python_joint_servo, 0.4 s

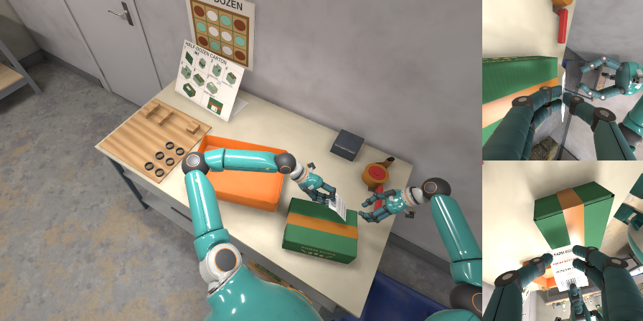R joints 120 47 -81 62 135 -86 -150, 563 -23 213, -27 49 -83, -95 -25 17, 29, tips 0 -24 145, 12 23 147, -12 23 147. L joints 100 85 -64 117 -63 41 -19, 512 94 229, 27 -75 -61, 24 -56 79, 0, tips 0 7 145, 12 -6 146, -12 -5 145. Torso joints 404. Base. Camera -28 65 1117, 44 36 -83, 63 -78 -1
right.servo_j([2.102, 0.818, -1.406, 1.089, 2.358, -1.503, -2.616])
right.gripper.move(0.029)
right.move_thumb(0.000, -0.024, 0.145)
right.move_index(0.012, 0.023, 0.147)
right.move_middle(-0.012, 0.023, 0.147)
left.servo_j([1.751, 1.485, -1.120, 2.045, -1.098, 0.712, -0.327])
left.gripper.move(0.000)
left.move_thumb(0.000, 0.007, 0.145)
left.move_index(0.012, -0.006, 0.146)
left.move_middle(-0.012, -0.005, 0.145)
torso.move(0.404)
base.move(0.000, 0.000, 0.000)

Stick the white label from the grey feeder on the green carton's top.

right.servo_j([2.101, 0.823, -1.405, 1.095, 2.358, -1.500, -2.614])
right.move_thumb(0.000, -0.023, 0.145)
right.move_index(0.012, 0.023, 0.146)
right.move_middle(-0.012, 0.023, 0.146)
left.servo_j([1.753, 1.485, -1.120, 2.047, -1.101, 0.712, -0.323])
left.move_thumb(0.000, -0.008, 0.137)
left.move_index(0.012, 0.003, 0.141)
left.move_middle(-0.012, 0.003, 0.142)
base.move(-0.001, 0.000, -0.003)
